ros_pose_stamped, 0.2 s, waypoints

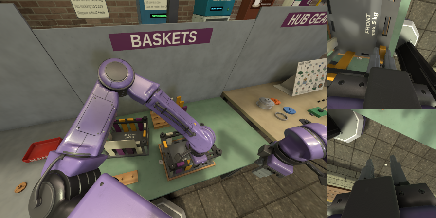R 409 -234 1051, 0 0 -100, 97 -25 0, 38. L 360 3 959, 0 0 -100, -75 -66 0, 13. Base. Camera 123 36 1510, 63 31 -71, 45 -90 0
right_pose: {position: {x: 0.4090, y: -0.2341, z: 1.0514}, orientation: {x: 0.792, y: 0.611, z: -0.002, w: 0.000}}
right_gripper: {position: 0.0380}
left_pose: {position: {x: 0.3596, y: 0.0029, z: 0.9591}, orientation: {x: 0.912, y: -0.410, z: 0.001, w: 0.001}}
left_gripper: {position: 0.0129}
base: {forward: 0.0000, left: 0.0000, turn_left: 0.000}

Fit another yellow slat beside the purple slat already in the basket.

right_pose: {position: {x: 0.4091, y: -0.2340, z: 1.0514}, orientation: {x: 0.792, y: 0.611, z: -0.002, w: 0.000}}
left_pose: {position: {x: 0.3599, y: 0.0027, z: 0.9590}, orientation: {x: 0.912, y: -0.410, z: 0.001, w: 0.001}}
left_gripper: {position: 0.0299}
